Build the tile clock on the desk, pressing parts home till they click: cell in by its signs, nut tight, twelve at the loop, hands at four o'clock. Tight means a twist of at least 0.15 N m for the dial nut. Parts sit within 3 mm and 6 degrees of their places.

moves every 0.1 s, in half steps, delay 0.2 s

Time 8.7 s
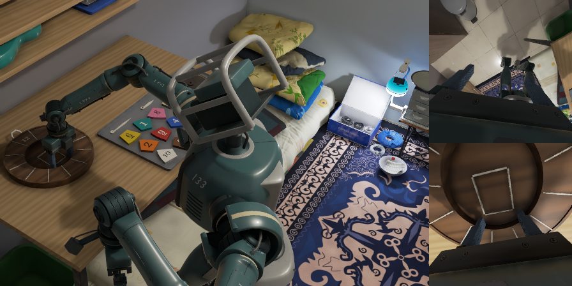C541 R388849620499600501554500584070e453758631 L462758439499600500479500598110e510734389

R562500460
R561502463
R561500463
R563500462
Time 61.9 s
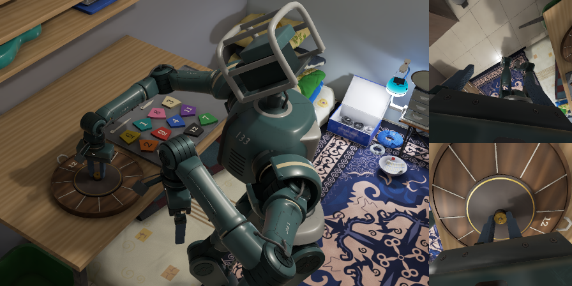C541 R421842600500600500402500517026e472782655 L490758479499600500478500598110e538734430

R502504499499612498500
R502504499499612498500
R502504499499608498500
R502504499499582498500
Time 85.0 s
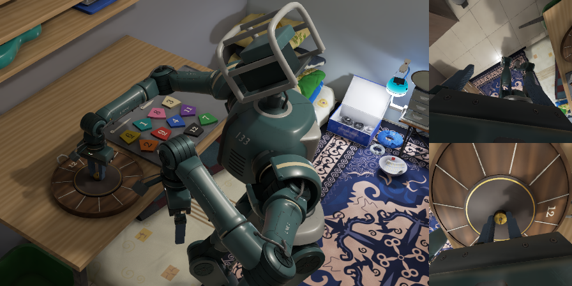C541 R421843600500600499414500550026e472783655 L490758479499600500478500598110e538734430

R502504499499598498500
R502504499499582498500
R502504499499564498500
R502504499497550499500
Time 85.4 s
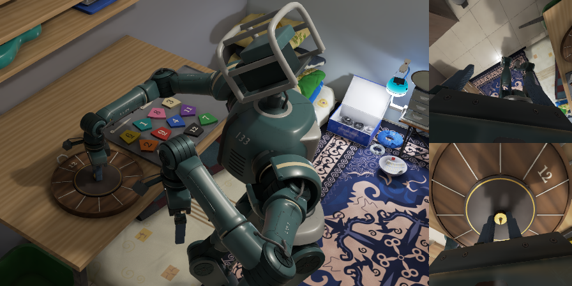C541 R421843600500600500467500594026e472785655 L490758479499600500478500598110e538734430

R502504499498542501500
R502504499498538501500
R502504499499538498500
R502504499499538498500
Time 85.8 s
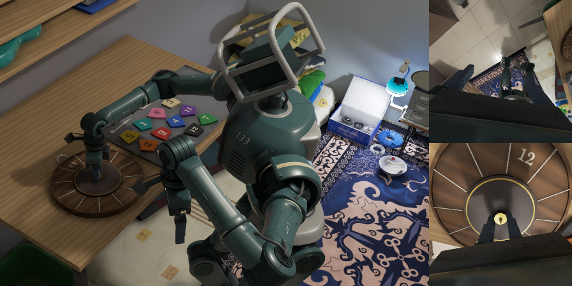C541 R421843600500600500498500600026e473787654 L490758479499600500478500598110e538734430

R502504499498540501500
R502504499498540501500
R501504497499538498500
R501504497499538498500
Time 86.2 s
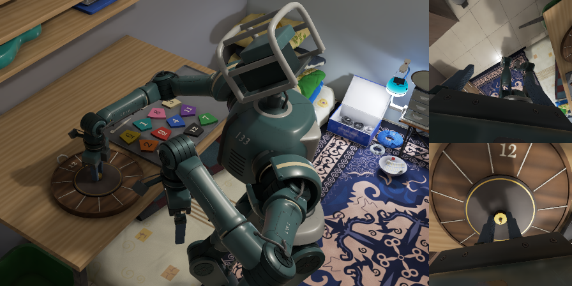C541 R421843600500600500529500596026e473788654 L490758479499600500478500598110e538734430

R501504497498538501500
R502504499498538501500e501500502
R502504499498538501500
R502504499500530500500
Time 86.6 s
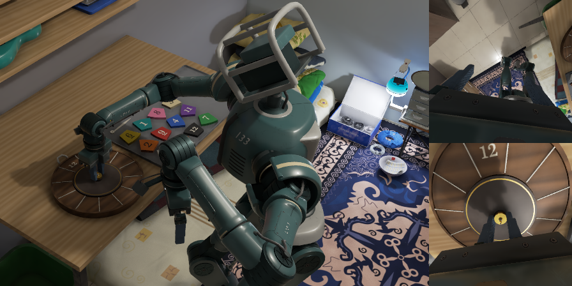C541 R421843600500600500554500584026e474789654 L490758479499600500478500598110e538734430

R500500500500498500500
hold
hold
hold
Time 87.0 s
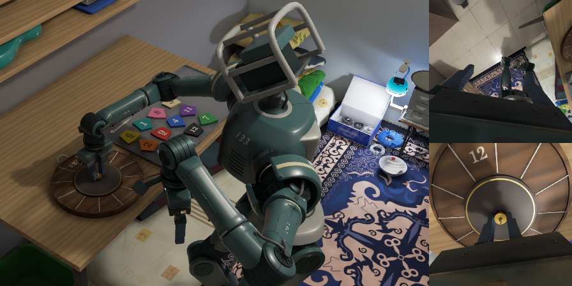C541 R421843600500600500562500578026e474788654 L489758479499600500478500598110e538734430

hold
R502504499499506498500
R504506499499512498500
R504506499499510498500
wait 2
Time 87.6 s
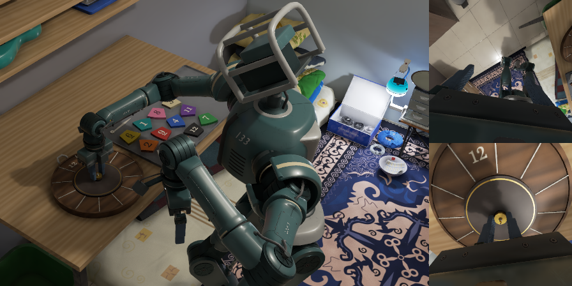C541 R421843600500600500565500576026e474788654 L490758479499600500478500598110e538734430

R504504499
R504500499500500500513
hold
hold
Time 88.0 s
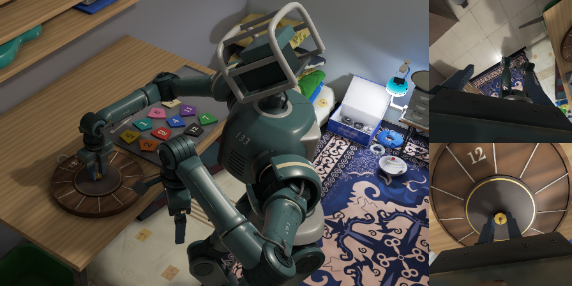C541 R421843600500600500566500575026e474789654 L489758479499600500478500598110e538734430

hold
hold
hold
R499478498
R501458504500498500503
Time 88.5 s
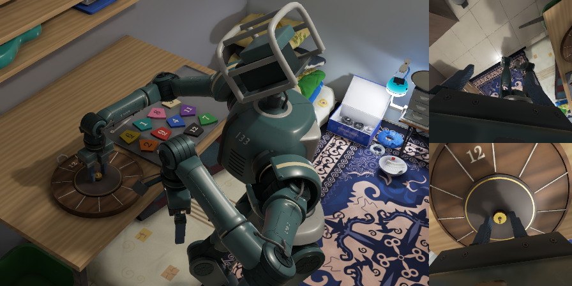C541 R421843600500600500566500575039e474789654 L490758479499600500478500598110e538734430

R509452529500486500500
R522462560500474500503
R534478592500460500500
R543492610499452498505
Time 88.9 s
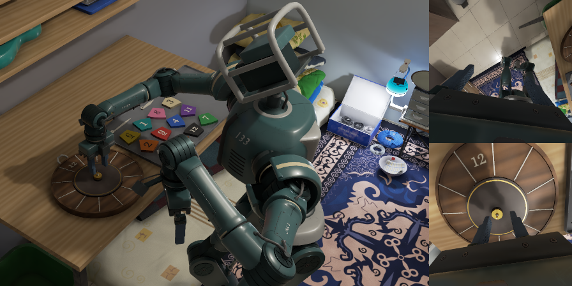C541 R423835604500600500561500580045e474786656 L489758479499600500478500598110e538734430

R544498620499448498500
R544500620500446500504
R547502621500446500500
R546500619502446499504
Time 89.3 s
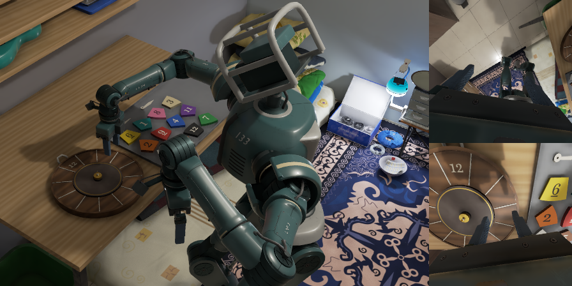C541 R430833623501600499535500594050e487778673 L490758479499600500478500598110e538734430

R544500620502446499500
R544500620500446500504
R545500622500446500500
R546502617500446500503
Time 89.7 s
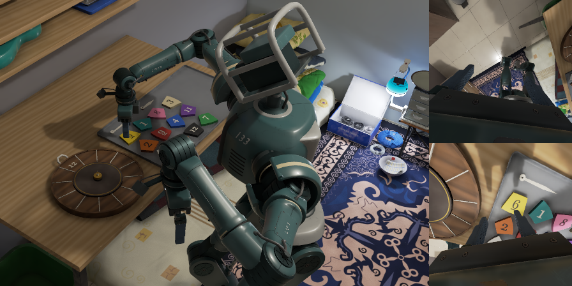C541 R441834652501600500491500600061e503764686 L489758479499600500478500598110e538734430

R539516599502454499500
R530532574502466499500
R515546539500482500500
R505548513
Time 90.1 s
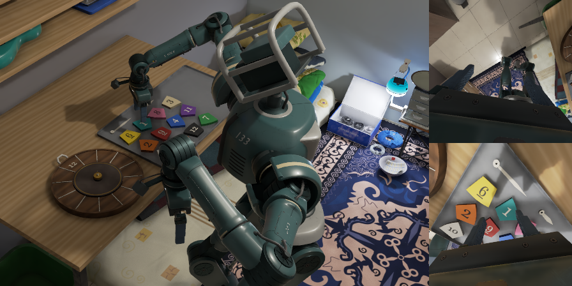C541 R450836674500600500458500591065e516750690 L490758479499600500478500598110e538734430

R500536500500498500500
R500518500
hold
hold
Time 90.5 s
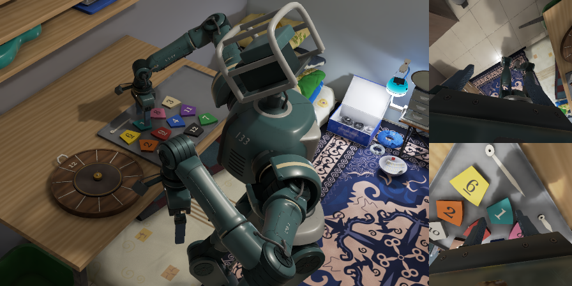C541 R451844677500600500453500588065e515751690 L489758479499600500478500598110e538734430

hold
R502510499
R502520499
R502526499
R500522500
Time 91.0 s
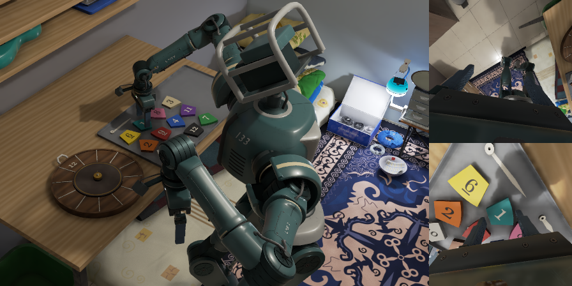C541 R451846677500600500453500588065e514752690 L490758479499600500478500598110e538734430

R500514500
hold
hold
R500500500502500499460
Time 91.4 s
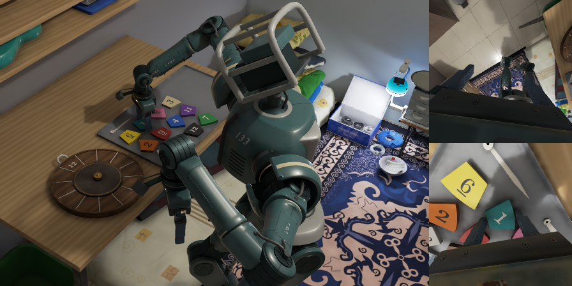C541 R451850677500600500453500588065e513754689 L490758479499600500478500598110e538734430

R500500500502500499460
R500500500500500500460
R500498500500500500490
R500498500500500500490
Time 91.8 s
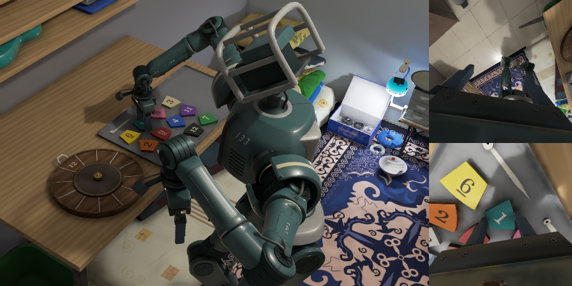C541 R451850677501600501453500588057e513754689 L490758479499600500478500598110e538734430

R500500500500500500490
hold
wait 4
R499478498
R496456495
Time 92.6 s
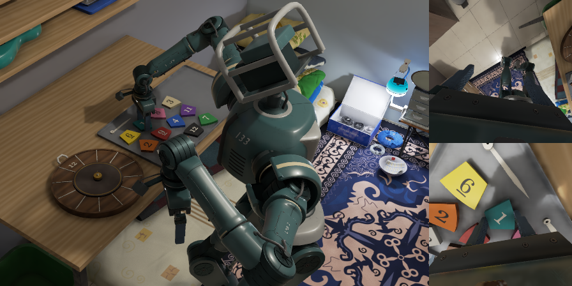C541 R451850677501600501453500588057e513754689 L490758479499600500478500598110e538734430

R480444480
R463450456500502500500
R439470427
R424490409500502500500
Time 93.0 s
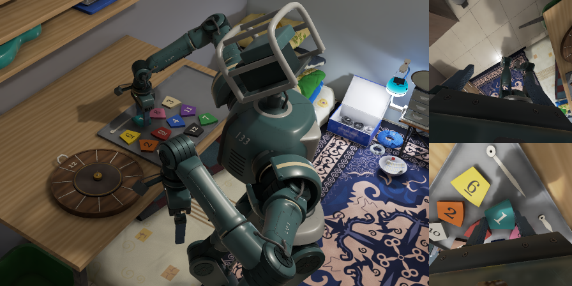C541 R450842676500600501453500588057e514752690 L490758479499600500478500598110e538734430

R415500397
R412500396498502501500e414580451
R413500398e409564440
R416500399501502502500
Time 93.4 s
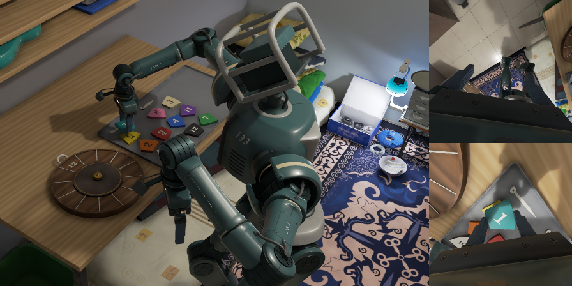C541 R437838661501600500454500589057e503766685 L490758479499600500478500598110e538734430

R418502400
R425502408500502500500
R443506432500502500500
R465512457
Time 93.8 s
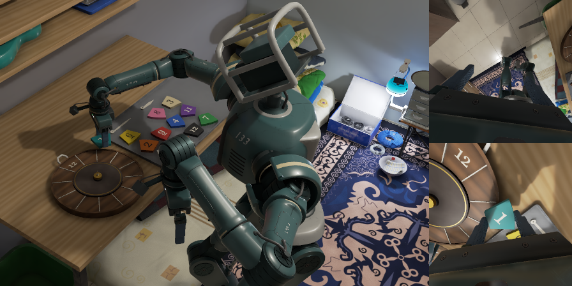C541 R417838637501600500455500590057e484778671 L489758479499600500478500598110e538734430

R484512480
R493510494
hold
hold
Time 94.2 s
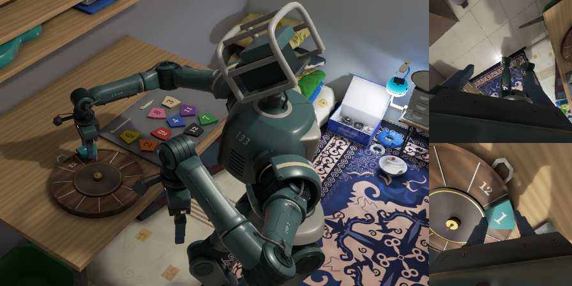C541 R409840626501600500456500590057e475782660 L489758479499600500478500598110e538734430

hold
R502512499
R501522497
R501526497
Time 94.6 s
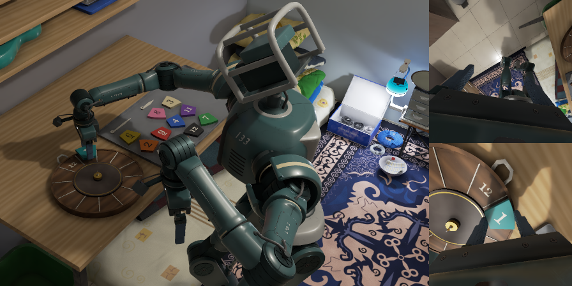C541 R408841626501600500456500590057e475782660 L490758479499600500478500598110e538734430

R502522499
R503520501
R503524501
R504524500500500500500
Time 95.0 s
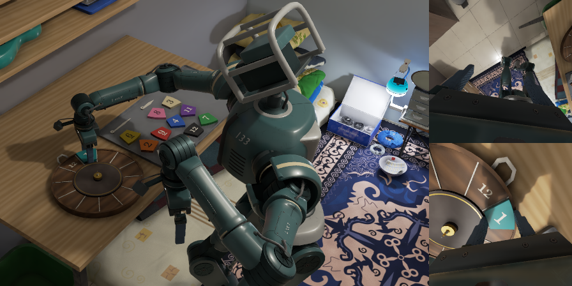C541 R409845626500600500456500590057e475784659 L490758479499600500478500598110e538734430

hold
R504522500
hold
R504520500
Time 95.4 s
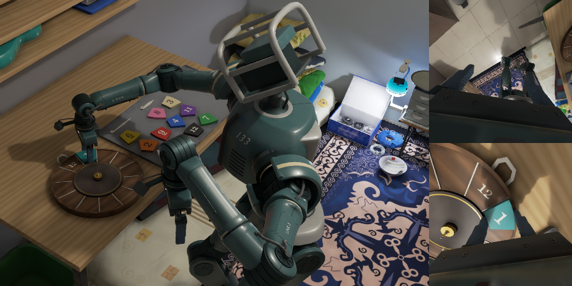C541 R408845626499600500456500590057e476784660 L490758479499600500478500598110e538734430

R503510501
R503502501499500498510
R502498499499500498507
hold
hold
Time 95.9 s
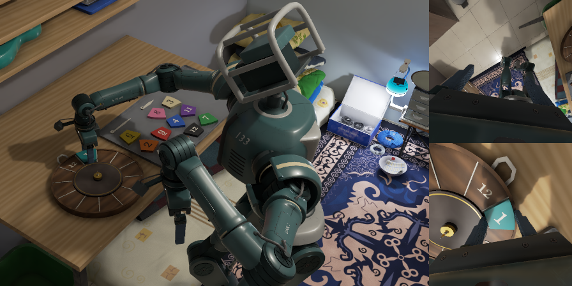C541 R409845626499600500456500590060e476784660 L490758479499600500478500598110e538734430

hold
hold
R503482503
R513466506500504500500
R546472521500514500500
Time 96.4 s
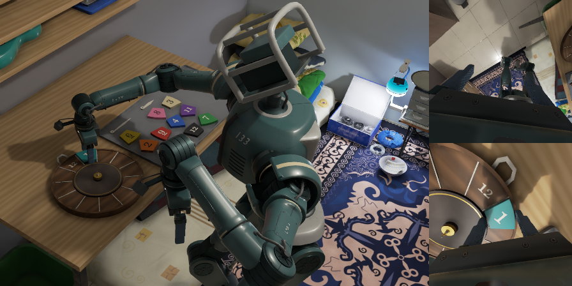C541 R409845626500600499456500590064e476784660 L489758479499600500478500598110e538734430

R582490538500524500500
R606500550499530498500
R613500552499532498500
R618500552499534498500
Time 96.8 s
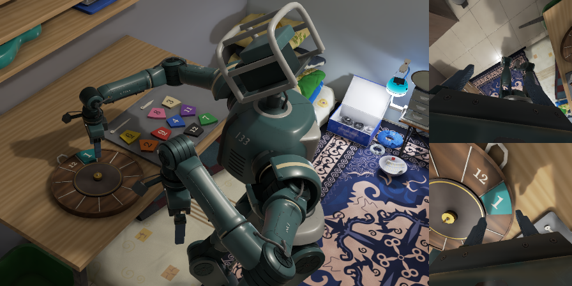C541 R415840629500600500462500593064e482781669 L489758479499600500478500598110e538734430

R619500552500534500500
R615500551500534500500
R602502545499530498500
R571514531499520498500
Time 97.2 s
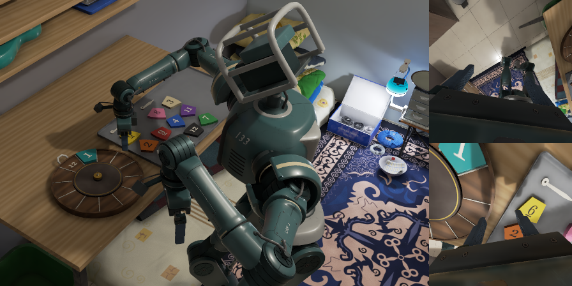C541 R442840641499600500488500599064e501769684 L489758479499600500478500598110e538734430

R538524516499510498500
R513522506
R503514503
hold
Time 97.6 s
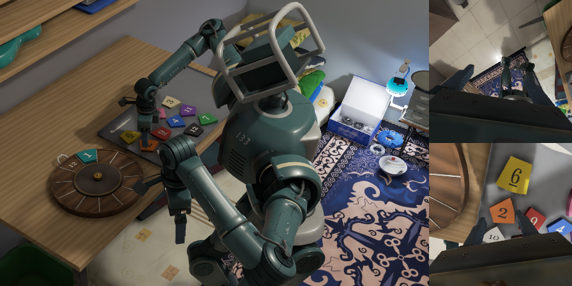C541 R457842647500600500503500600064e511756689 L490758479499600500478500598110e538734430

hold
hold
R501512502
R501522504
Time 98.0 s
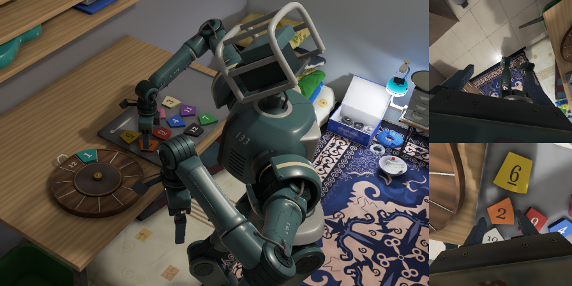C541 R458844648500600500504500600064e511756689 L490758479499600500478500598110e538734430

R503526503
R501522502
R500514500
hold
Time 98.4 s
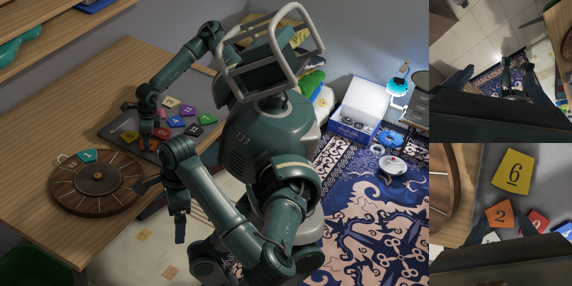C541 R458848648500600500504500600064e511758689 L489758479499600500478500598110e538734430

hold
R500500500500500500460
R500500500500500500460
R500500500500500500460
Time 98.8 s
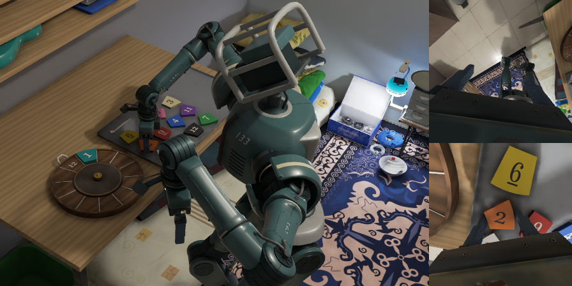C541 R458850648500600500504500600064e510759688 L490758479499600500478500598110e538734430

R500500500500500500490
R500500500500500500490
R500500500500500500490
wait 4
R500482500
R497462497
R484448491
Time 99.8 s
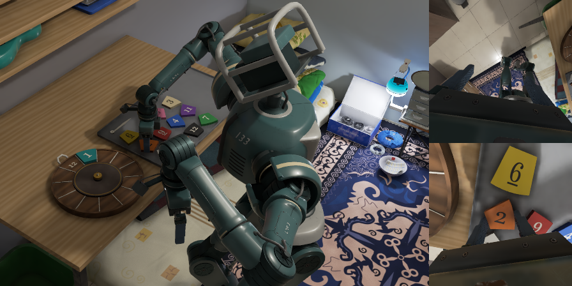C541 R458850648500600500504500600057e510759688 L490758479499600500478500598110e538734430

R468448482
R441464467500502500500
R417484454500504500500
R403498444e422584456
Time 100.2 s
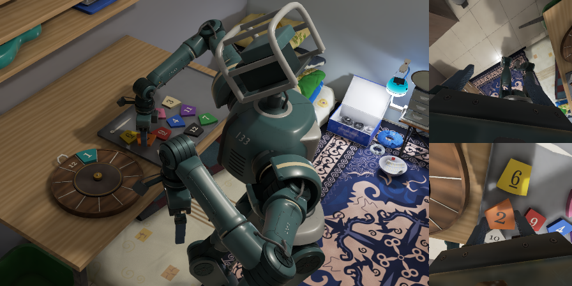C541 R455840647500600500504500600057e510757689 L490758479499600500478500598110e538734430

R400500443500502500500
R407500445500502500500
R421502453500504500500
R446508469
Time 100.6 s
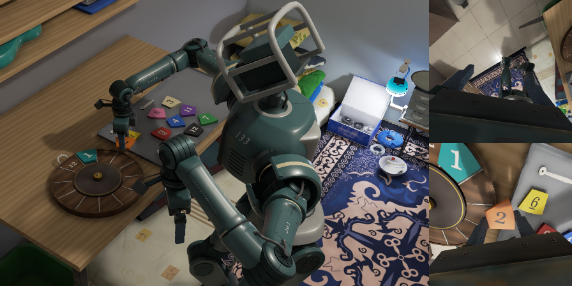C541 R438838637501600500505500600057e495773680 L489758480499600500478500598110e538733430

R470514483
R490514495
R497508499
R501504502
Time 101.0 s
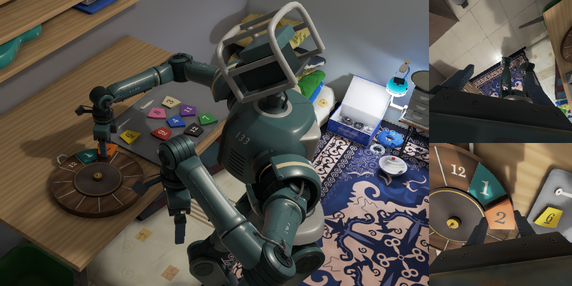C541 R424839629502600500507500600057e485781671 L489758479499600500478500598110e538733430

hold
hold
hold
R498512501
R498522501501500502500
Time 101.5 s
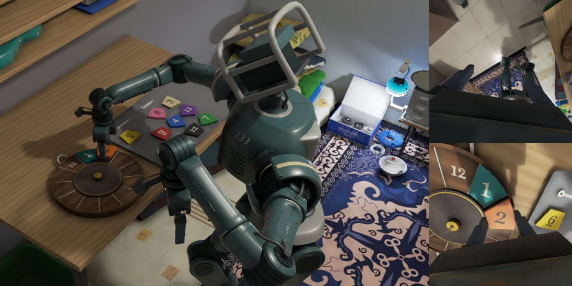C541 R423841629501600500507500600057e485781671 L490758479499600500478500598110e538734430

R500524500
R502522499
R502520499
R503520501
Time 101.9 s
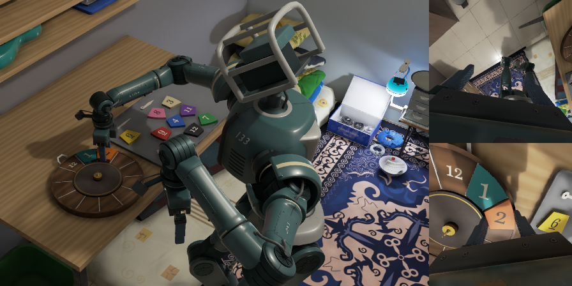C541 R423845629500600500507500600057e485782670 L489758479499600500478500598110e538734430

R503522501
hold
hold
R501510502
R500500500501498497510
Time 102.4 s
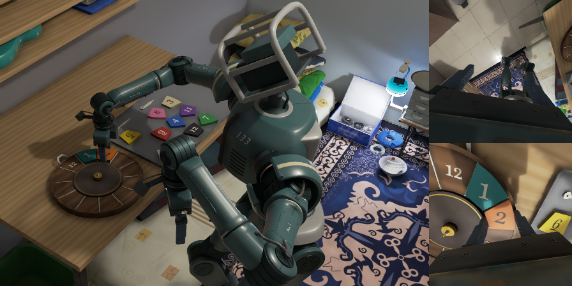C541 R423845629499600500508500600057e486783670 L490758479499600500478500598110e538733430

R500498500501500497507
R500496500500500500500
R500496500
hold
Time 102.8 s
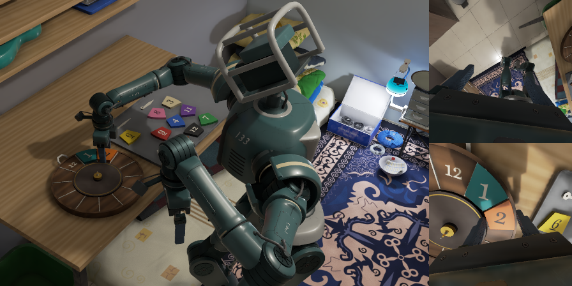C541 R423845629501600500507500600065e485783670 L489758479499600500478500598110e538734430

hold
hold
R503482503
R507466514500502500500
R526472548500508500500
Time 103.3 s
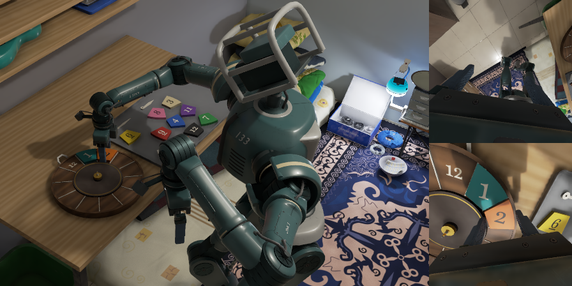C541 R423845629500600500507500600064e485782670 L489758479499600500478500598110e538733430

R550490582500514500500
R565500606500518500500
R568500614500520500500
R568498614499518498500
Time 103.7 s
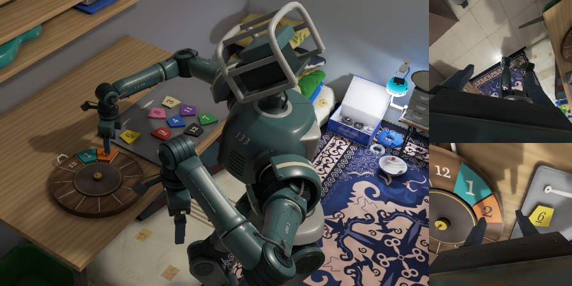C541 R427840635500600500511500599064e492777677 L489758479499600500478500598110e538734430

R568500614499518498500
R568500615500518500500
R568500615500520500500
R568498614500520500500
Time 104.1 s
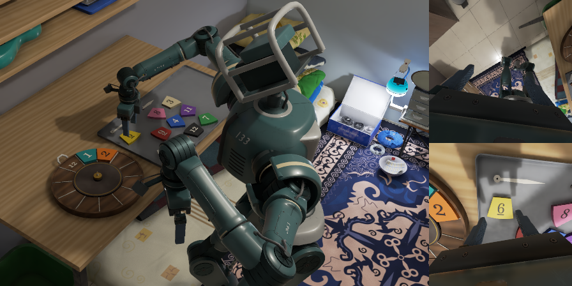C541 R443840662500600500526500597064e508760688 L490758479499600500478500598110e538734430

R568498614500518500500e545438500
R568498614502518499500
R568500615502520499500
R565500612500518500500
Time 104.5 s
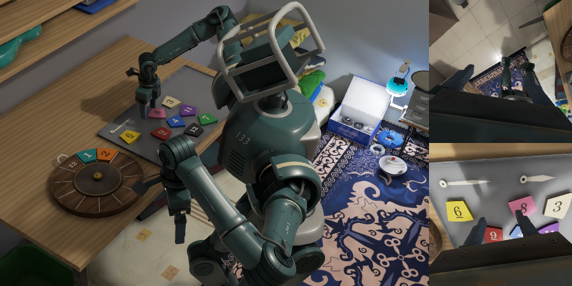C541 R457840685500600500539500592064e519743690 L490758479499600500478500598110e538734430

R558502600500516500500
R543512569502512499500
R525524538
R509524514
